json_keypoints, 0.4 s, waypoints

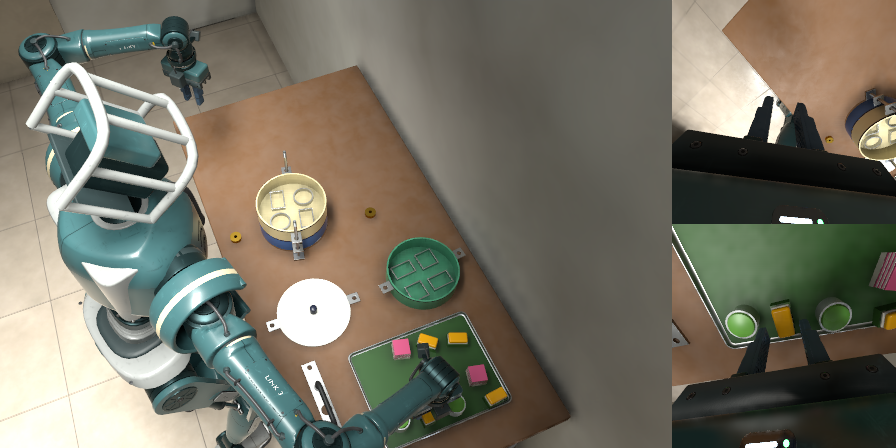R 333 -544 64, 1 0 -100, 97 -25 1, 39. L 364 398 227, 0 0 -100, 41 -91 0, 28. Base. Camera -53 -742 1435, 32 42 -85, 78 -62 -1
{"right": {"points": [331.8, -544.0, 184.5, 304.1, -537.0, 64.2, 361.5, -551.7, 64.7]}, "left": {"points": [363.9, 397.8, 347.0, 373.7, 376.2, 227.0, 354.4, 419.7, 227.1]}, "base": [0.0, 0.0, 0.000]}

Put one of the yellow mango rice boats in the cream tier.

{"right": {"points": [333.3, -544.2, 149.7, 304.5, -537.3, 29.7, 362.2, -551.5, 29.8]}, "left": {"points": [364.1, 397.5, 347.0, 373.9, 376.1, 226.9, 354.6, 419.5, 227.0]}}
